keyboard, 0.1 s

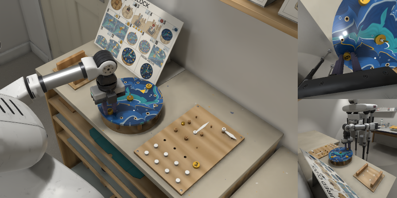R -127 953 873, 1 100 0, 90 -1 44, 22. Base. Camera 1020, 1 72 70, 100 -2 0

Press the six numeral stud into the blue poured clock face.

> r1 x11
